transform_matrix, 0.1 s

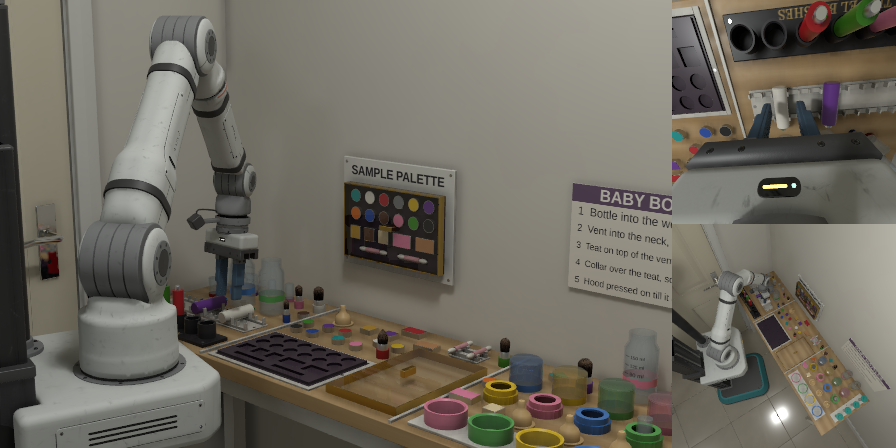R 389 387 67, -10 -3 -99, -28 96 -1, 35. Base. Camera -371 -1378 613, 48 85 -21, 87 -50 0
matrix: -0.955 -0.282 -0.098 0.389 -0.280 0.960 -0.034 0.387 0.103 -0.005 -0.995 0.067; gripper: 0.035
base: 0.000 0.000 0.000

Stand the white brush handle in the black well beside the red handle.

matrix: -0.918 -0.282 -0.278 0.405 -0.270 0.959 -0.080 0.387 0.289 0.001 -0.957 0.057
